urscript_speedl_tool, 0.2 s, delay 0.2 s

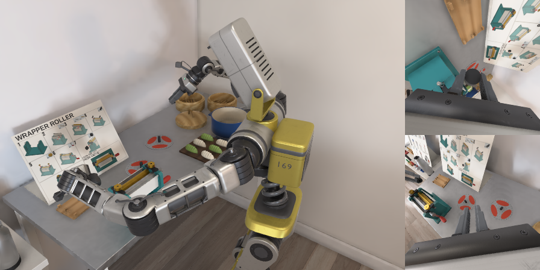R -136 635 1370, -70 70 -13, -18 0 98, 13. L -397 782 984, 3 63 78, -35 -72 60, 32. Base. Camera 1794, 0 51 86, 100 1 0

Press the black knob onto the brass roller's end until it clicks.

speedl(in_tool([0.000, 0.000, 0.000, 0.00, 0.00, 0.00]), a=5) # right
rq_move(225) # right
speedl(in_tool([-0.024, -0.156, 0.000, -0.16, -0.13, -0.51]), a=5) # left
rq_move(255) # left
set_base([0.000, 0.000, 0.00])
